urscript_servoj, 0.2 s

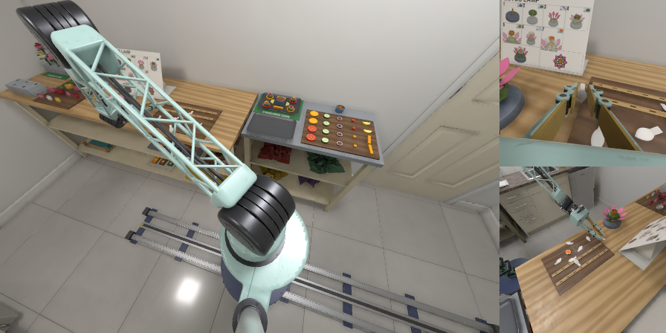R joints 20 64 85 73 -51 -29, 937 -599 67, 23 -88 -42, -97 -23 -6, 25. Torso joints 166. Base. Camera 3 141 745, 18 -55 -81, -95 -31 0
servoj([0.3495, 1.1252, 1.4850, 1.2719, -0.8944, -0.4999])
rq_move(219)
set_torso([0.166])
set_base([0.000, 0.000, 0.0000])

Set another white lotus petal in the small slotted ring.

servoj([0.3280, 1.0911, 1.4263, 1.4303, -0.8855, -0.3376])
rq_move(254)
set_base([0.000, 0.000, -0.0002])
